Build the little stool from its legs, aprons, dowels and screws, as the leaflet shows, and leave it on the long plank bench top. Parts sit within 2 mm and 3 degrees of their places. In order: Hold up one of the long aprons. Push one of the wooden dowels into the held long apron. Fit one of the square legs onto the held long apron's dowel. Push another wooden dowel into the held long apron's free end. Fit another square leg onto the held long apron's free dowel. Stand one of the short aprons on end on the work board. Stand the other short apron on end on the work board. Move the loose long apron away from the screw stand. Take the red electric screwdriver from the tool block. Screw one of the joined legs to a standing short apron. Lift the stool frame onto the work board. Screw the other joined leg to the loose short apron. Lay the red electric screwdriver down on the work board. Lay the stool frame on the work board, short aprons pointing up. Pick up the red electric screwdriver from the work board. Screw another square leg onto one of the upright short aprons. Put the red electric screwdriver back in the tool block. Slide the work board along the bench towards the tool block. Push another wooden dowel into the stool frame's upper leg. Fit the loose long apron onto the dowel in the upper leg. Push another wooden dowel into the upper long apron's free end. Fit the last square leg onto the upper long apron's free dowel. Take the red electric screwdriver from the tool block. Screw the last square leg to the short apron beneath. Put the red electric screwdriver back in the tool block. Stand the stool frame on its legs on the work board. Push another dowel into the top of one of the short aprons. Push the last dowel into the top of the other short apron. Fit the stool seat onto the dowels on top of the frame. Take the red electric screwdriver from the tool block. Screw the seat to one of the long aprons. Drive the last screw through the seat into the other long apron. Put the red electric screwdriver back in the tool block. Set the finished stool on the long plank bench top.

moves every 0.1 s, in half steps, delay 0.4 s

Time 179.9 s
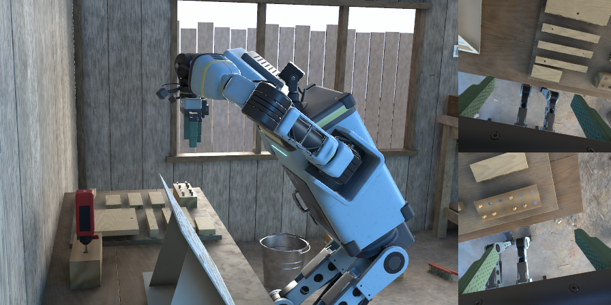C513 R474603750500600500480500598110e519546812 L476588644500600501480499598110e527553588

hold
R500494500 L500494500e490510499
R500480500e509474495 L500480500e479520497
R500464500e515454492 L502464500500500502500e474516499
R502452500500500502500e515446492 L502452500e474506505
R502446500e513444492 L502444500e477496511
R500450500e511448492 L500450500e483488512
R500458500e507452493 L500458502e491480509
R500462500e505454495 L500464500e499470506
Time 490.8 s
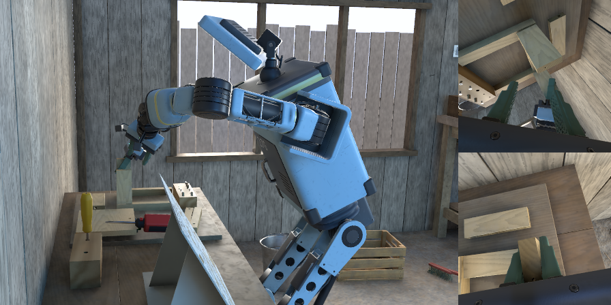C513 R403636742446583486475500597015e465574818 L430613699468578553418449526047e493551609

L534502514450534519500
L534502514450534515500
L532508516447534511500e496476575
L530528516447534511500e488496574
L526552513451532509500
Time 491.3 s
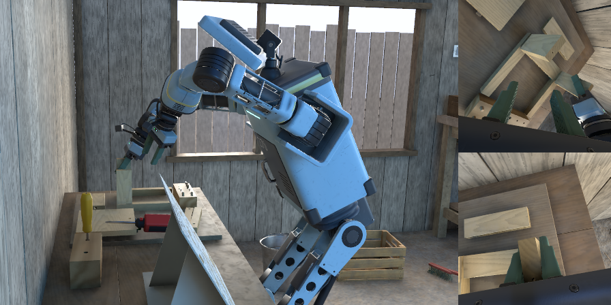C513 R403636742446583486475500597015e465575818 L439613703460588526444454570047e493534624

L517586506462524505500
L506606501474514503500e464560551
L502598500486508502500e464572529
L502574500492506501500
L500540498
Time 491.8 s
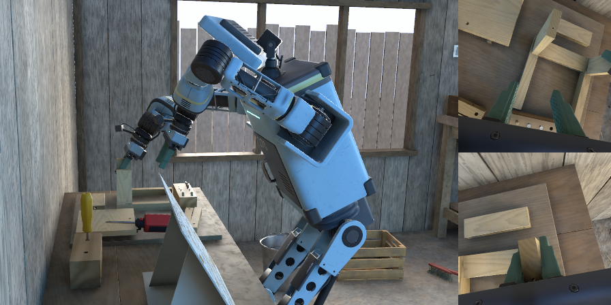C513 R403636742446583486475500597015e465575818 L447621707454589497474489596047e491530644

L500512500
hold
hold
L502520502500502498500e491524495
L504540503499502496500e483550492
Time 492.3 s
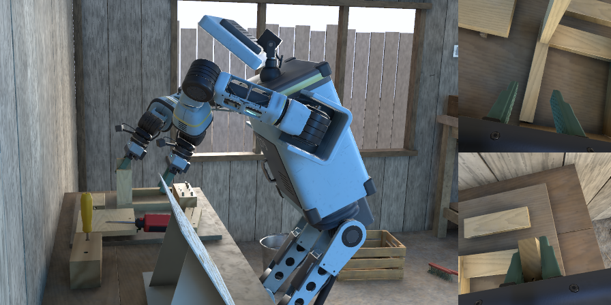C513 R403636742446583486475500597015e465574818 L448641707453588491480499598047e484543652

L504548503e480562488
L503546504500500498500e485560490
L502542502e489548493
L500536500
L500522500
hold
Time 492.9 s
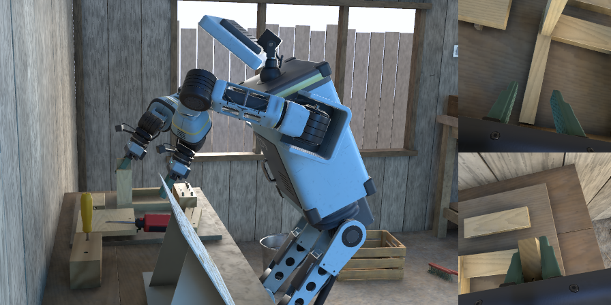C513 R403636742446583486475500597015e465574818 L449647707454589491481500598047e481552651

hold
L500500500500502500464
hold
hold
hold
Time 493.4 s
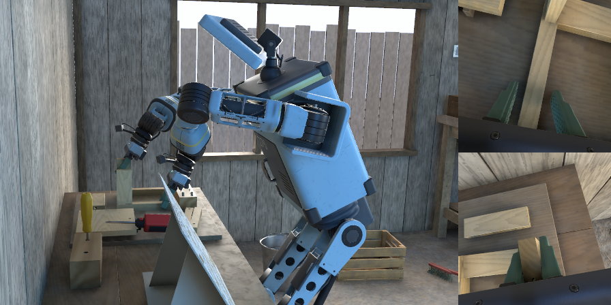C513 R403636742446583486475500597015e465574818 L449655708455589491481500598047e480560650

hold
hold
R500502498500502502500
R498502500500506502500
R498502502500514502500
R497502504500518502500
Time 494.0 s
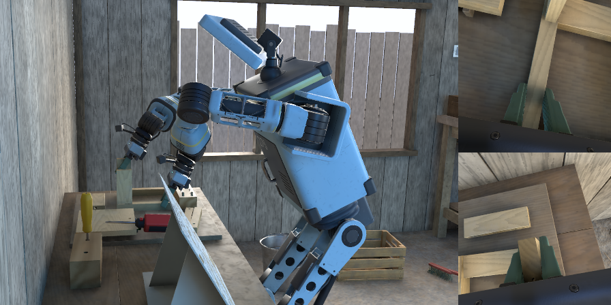C513 R403636742446583486475500597015e465574818 L449655707455589491482500598023e480560650

R497502506500522502500 L500500500500498500500
R497502506500526502500 L500500502
R495502507502526502500
R495502507503522504500
R495502507504518503500
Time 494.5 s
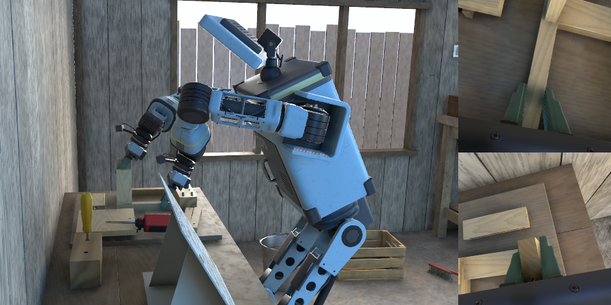C513 R403636742446583488479500598016e464574817 L449655707455589492483500598023e480560650

hold
hold
hold
R493502505504518503500
R493502507504522503500
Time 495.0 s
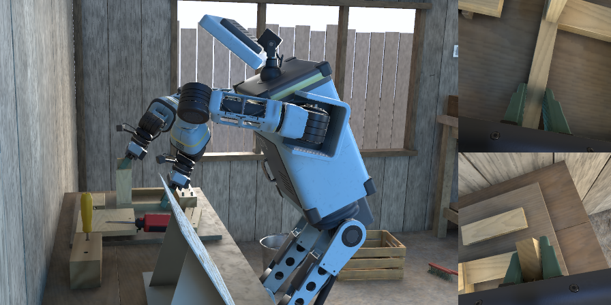C513 R403636743446583490486502599017e464575817 L449655707455589492483500599023e480560650

R493502509504526503500
R493502509506526503500
hold
hold
R493504507
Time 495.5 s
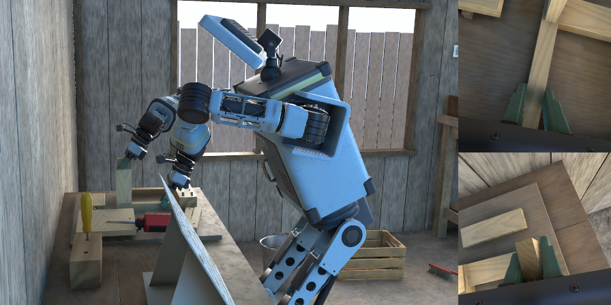C513 R403636743445583492489502599017e464575817 L449655707455589492483500599023e480560650

hold
hold
hold
hold
R494502503506502503500
R496502499506492503500
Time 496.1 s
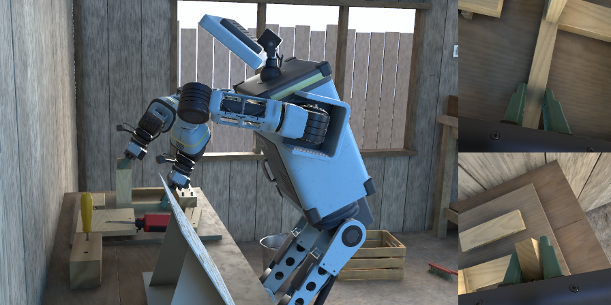C513 R403636743445583494494503600018e463575816 L449655707455589492483500599023e480560650

R497502494504486503500
R499502492504484501520 L502500502500496500521
R499502494502490500500 L502500500500498500500
hold
R500500500500500500500
R502496502 L500496500
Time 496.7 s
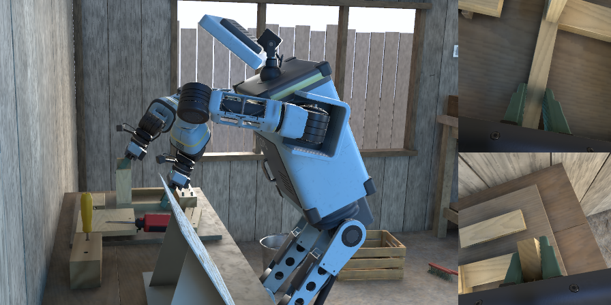C513 R403636743444583491485500599016e464575817 L449655707455589492482500598023e480560650

R513478504 L500478500
R525458505 L500458500
R535446505 L501444494
R535442507e510488511 L504438485e511452476
R531436506e512466517 L508434467e517442461
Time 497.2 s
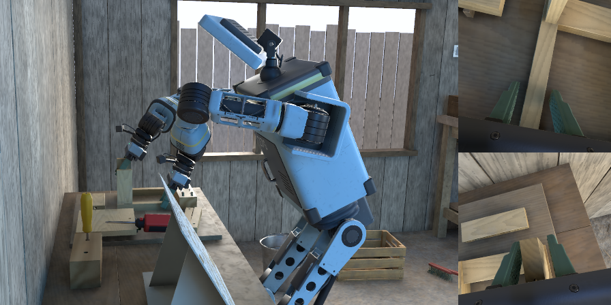C513 R403636742445583489480500598036e464575817 L449655707455589491481500598044e480559650

R523432505 L511432448
R512432502 L512428438
R506446501 L514432436
R502468500 L511440444
R500490500 L509456459e528466456
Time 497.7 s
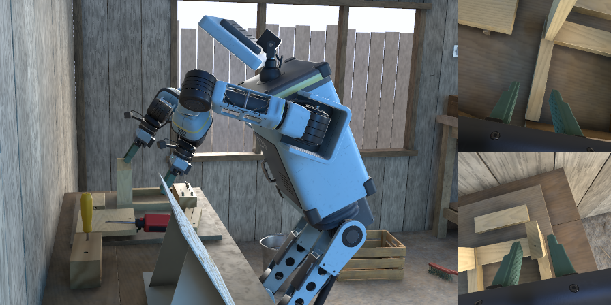C513 R412620744445583489480500598036e468567823 L450638702455589491481500598044e484546640

L505476477
hold
hold
hold
hold
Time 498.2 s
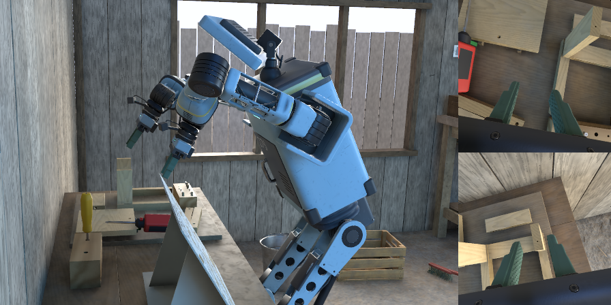C513 R413611744445583489480500598036e469564823 L453623689455589492482500598044e491537627

hold
hold
R500498500
hold
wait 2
B500499500
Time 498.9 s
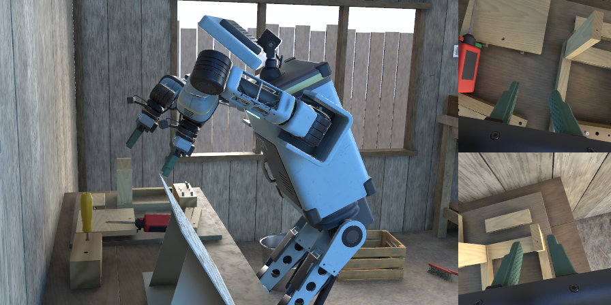C513 R413611744445583489480500598036e469564823 L453622688455589491481500598044e491536626

B500495500
L500500500 B500489500
B500482500
R499502504 B500477501
B500473501
B500469501
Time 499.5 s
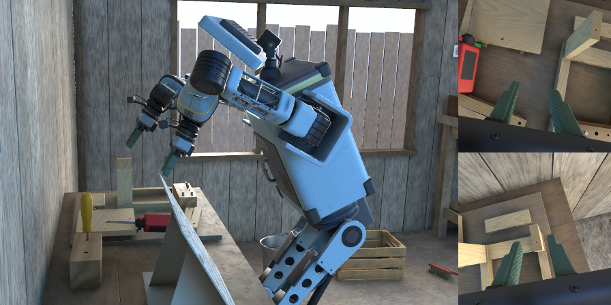C513 R413610746445583489480500598036e469564825 L453622689455589491481500598044e491536628

B500466500
B500464500
B500464501
B500465501
B500466501
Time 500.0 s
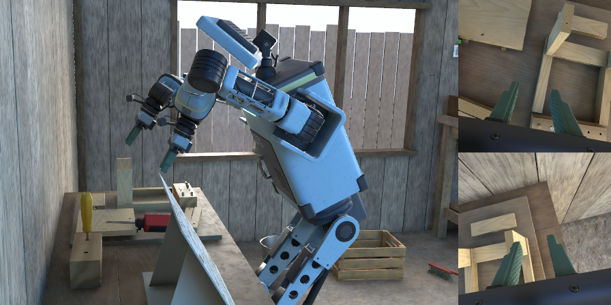C513 R410610759445583489480500598036e466564836 L450622702455589491481500598044e489536639

B500468500
B500472500
B500476501
B500480501
B500486500
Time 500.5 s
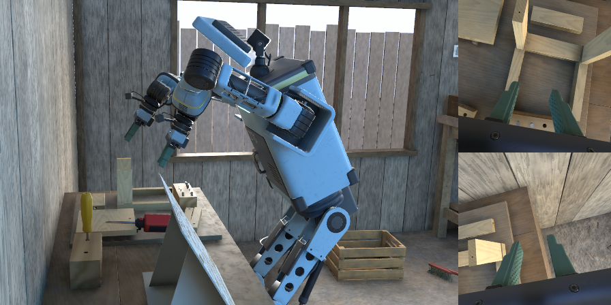C513 R405610777445583489480500598036e461564854 L446622721455589491481500598044e485536658

B500492500
hold
hold
hold
hold
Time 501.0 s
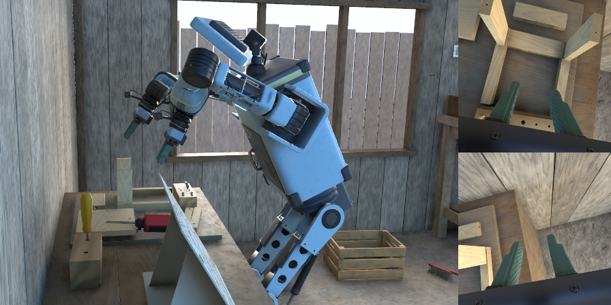C513 R403611788445583489480500598036e459564866 L443622732455589491481501598044e482536669

hold
L502502484494516499522
L505504461488534498500
L508506438483552496500
L510506426479564495500
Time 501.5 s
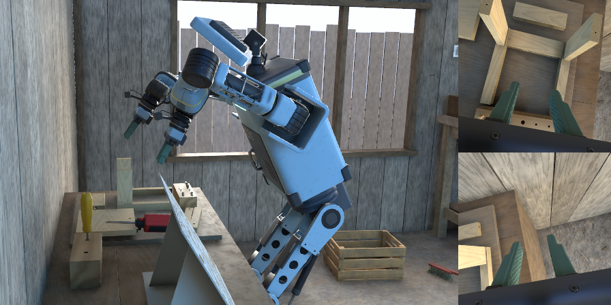C513 R403611787445583489480500598036e458564867 L443622731455589491481500598044e482536670

L513508416475574495500e551514400
L515510413473580497500
L514512411471580498500
L513508414472578500500
L513508418474576501500e576500431
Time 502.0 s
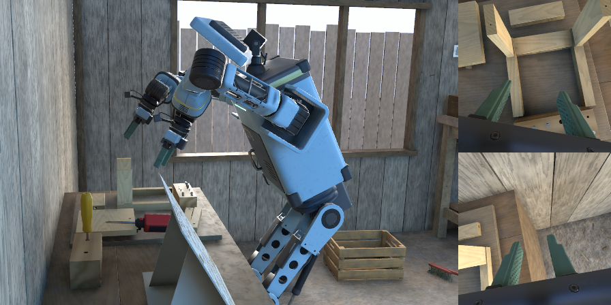C513 R403610788445583489480500598036e458564867 L445624717455589497523514596066e488536657

L514508420476574503500e575500444
L512508424476568505500e570502452
L509506430479562507500
L507506434481560507500e564528453
L510506436481558507500e568554447
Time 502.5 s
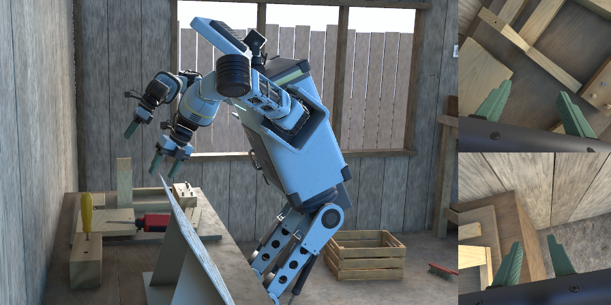C513 R403610788445583489480500598036e458564867 L449626692456590509582535545066e510538631

L510508436481558507500e570570446
L509506434481560509500e571574454
L509506434481560511500e572572462
L509506432481562513500e565566473
L509508432481562513500e558562480
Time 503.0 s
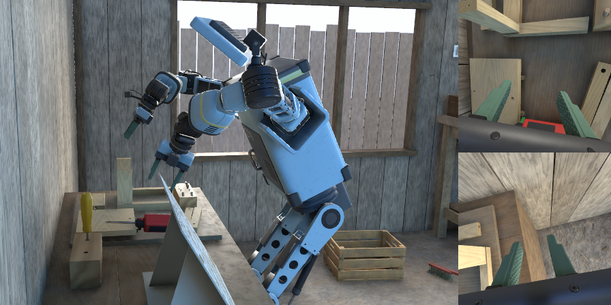C513 R403610788445583489480500598036e458564867 L451628675458589516590544494066e525545621

L509506432482562515500e552556485
L511506430482562517500e547542490
L511506428482564517500e540526497
L509508430480564517500
L501518449486550514500
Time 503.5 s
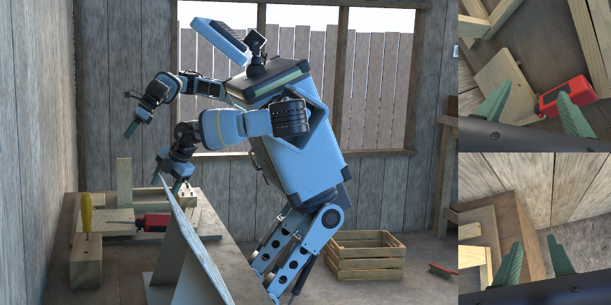C513 R403611788445583489480500598036e458564867 L454630655460588526563546437066e546566611

L493532477491530509500
L491528495495514505500
L496512501
hold
hold
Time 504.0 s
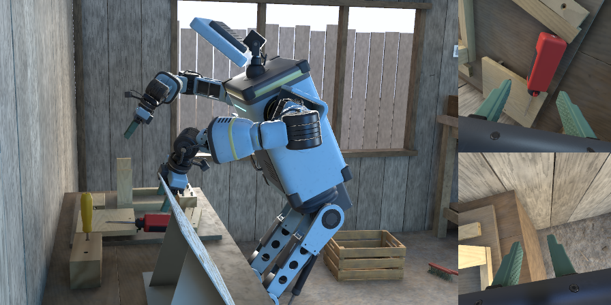C513 R403610787445583489480500598036e458564867 L456633641463587532522542412066e552570610

L489522506499500496500
L477546511501498494500
L474554516
L480548515
L484542514
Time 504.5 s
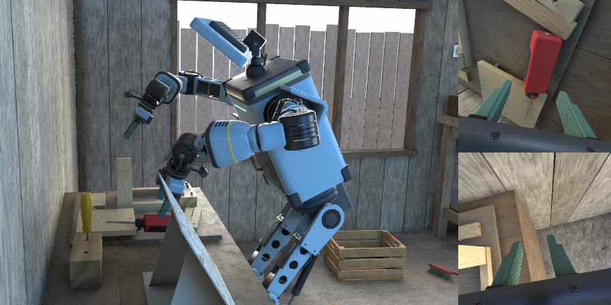C513 R403610788445583489480500598036e458564867 L455636641463587532518540410066e550571610

L485536512e471514506
L489522508e486512502
hold
L502504500500500498500
L500494500500500500464
